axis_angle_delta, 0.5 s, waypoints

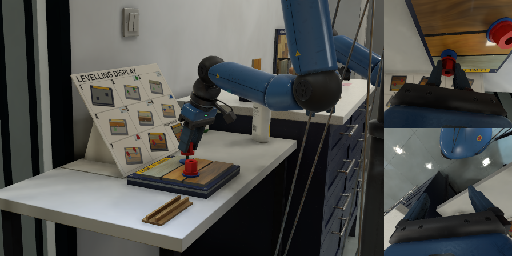R 279 -233 1025, 0 0 -100, 0 100 0, 94. L 364 233 961, 33 6 -94, -18 98 0, 29. Base. Camera -646 1050 1290, 76 -62 -21, -63 -78 2

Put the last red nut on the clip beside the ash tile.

left position: 0.0 0.0 -1.1; gripper: 2.6
base: 0.0 0.0 0.0
